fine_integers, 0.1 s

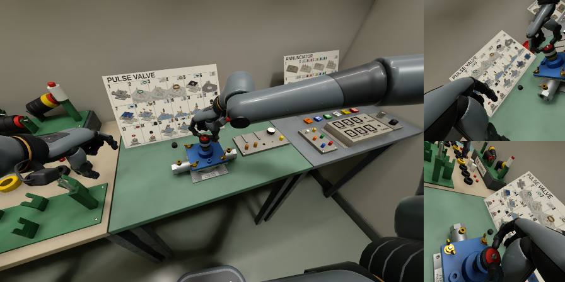R 521 -41 163, -1 -2 -100, 63 77 -2, 13, tips 17 26 108, 26 65 109, 6 45 65, -13 42 58. L 418 241 219, 19 -5 -98, -95 24 -20, 46, tips 17 -4 124, 27 -89 125, 6 -44 75, -13 -40 66. Base. Head -8 45. Camera 131 -11 535, 70 -10 -71, -14 -99 0
52137,-4106,16306,-10560,-29550,373,1257,1722,2579,10806,2557,6482,10931,560,4490,6550,-1345,4210,5828,41787,24148,21923,-18576,23759,-2397,4621,1704,-364,12369,2738,-8877,12521,560,-4392,7482,-1313,-4045,6625,0,0,0,-1386,7848

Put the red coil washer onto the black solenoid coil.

52150,-4100,16594,-10565,-29551,371,1493,1722,2379,10806,2558,6682,10931,560,4498,6551,-1324,4136,5892,41802,24165,21919,-18577,23758,-2397,4632,1727,-336,12367,2773,-8893,12521,560,-4393,7493,-1332,-4027,6576,1,0,5,-1399,7848
